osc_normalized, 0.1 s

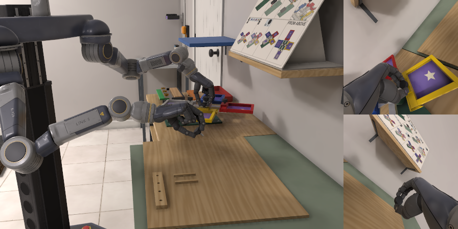R 630 37 163, 63 29 -72, 56 47 68, 18, tips 15 29 124, 24 63 125, 6 61 125, -10 43 56, -22 42 51. L 435 483 109, 0 0 -100, -95 -32 0, 14, tips 22 -31 124, 22 -65 125, 5 -56 123, -10 -43 56, -22 -42 50. Base. Camera 1069 -808 517, -50 81 -31, 85 52 -2

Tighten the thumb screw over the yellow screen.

[0.000, 0.000, 0.000, 0.000, 0.000, 0.000, 0.93, 0.000, 0.000, 0.000, 0.000, 0.000, 0.000, 0.000, 0.000, 0.000, 0.000, 0.000, 0.000, 0.000, 0.000, 0.000, 0.000, 0.000, 0.000, 0.000, 0.000, 0.000, 0.99, 0.000, 0.000, 0.000, 0.000, 0.000, 0.000, 0.000, 0.000, 0.000, 0.000, 0.000, 0.000, 0.000, 0.000, 0.000, 0.000, 0.000, 0.000]
